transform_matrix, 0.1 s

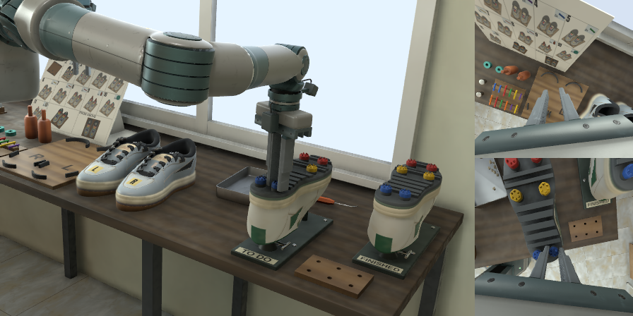R 449 -574 183, 0 0 -100, -5 -100 0, 24. L 426 330 260, 0 0 -100, 75 -66 0, 28. Base. Camera -356 -1381 637, 61 72 -33, 77 -63 6
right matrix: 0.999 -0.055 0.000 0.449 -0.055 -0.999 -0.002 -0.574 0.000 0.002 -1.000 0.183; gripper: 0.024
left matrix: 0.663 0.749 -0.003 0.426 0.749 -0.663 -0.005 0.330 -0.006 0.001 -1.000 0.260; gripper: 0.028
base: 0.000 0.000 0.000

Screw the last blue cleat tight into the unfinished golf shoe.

right matrix: 1.000 -0.001 0.001 0.450 -0.001 -1.000 -0.002 -0.573 0.001 0.002 -1.000 0.183; gripper: 0.000
left matrix: 0.663 0.749 -0.004 0.426 0.749 -0.663 -0.005 0.330 -0.006 0.000 -1.000 0.260
base: 0.000 0.000 0.001
